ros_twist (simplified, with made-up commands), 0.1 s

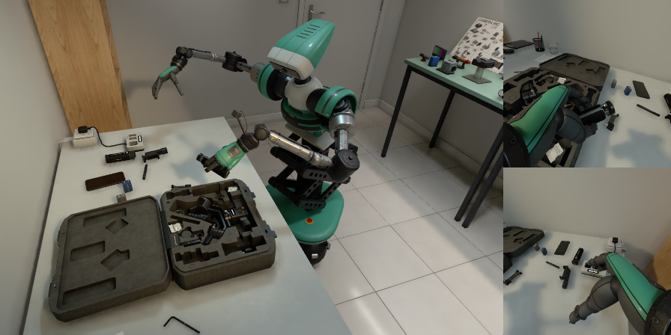R 613 -367 971, 19 57 -80, 94 -33 -1, 96, tips 15 -12 123, 21 106 124, 4 106 125, -13 107 122, -28 104 102. L 691 140 903, 25 -64 -73, -93 -36 -1, 28, tips 16 -26 124, 23 -70 125, 6 -69 124, -10 -43 56, -22 -42 51. Base. Camera 1183 1031 1615, -49 -65 -58, -81 59 2

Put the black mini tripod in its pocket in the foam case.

right_twist: {linear: {x: 0.000, y: 0.000, z: 0.000}, angular: {x: 0.00, y: 0.00, z: 0.00}}
right_gripper: {position: 0.096}
right_thumb: {thumb_x: 0.000, thumb_y: 0.000, thumb_z: 0.000}
right_index: {index_x: 0.000, index_y: 0.000, index_z: 0.000}
right_middle: {middle_x: 0.000, middle_y: 0.000, middle_z: 0.000}
right_ring: {ring_x: 0.000, ring_y: 0.000, ring_z: 0.000}
right_little: {little_x: 0.000, little_y: 0.000, little_z: 0.000}
left_twist: {linear: {x: 0.022, y: 0.029, z: -0.004}, angular: {x: 0.03, y: 0.02, z: 1.11}}
left_gripper: {position: 0.013}
left_thumb: {thumb_x: 0.000, thumb_y: 0.000, thumb_z: 0.000}
left_index: {index_x: 0.000, index_y: 0.000, index_z: 0.000}
left_middle: {middle_x: 0.000, middle_y: 0.000, middle_z: 0.000}
left_ring: {ring_x: 0.000, ring_y: 0.000, ring_z: 0.000}
left_little: {little_x: 0.000, little_y: 0.000, little_z: 0.000}
cmd_vel: {linear: {x: 0.000, y: 0.000}, angular: {z: 0.00}}
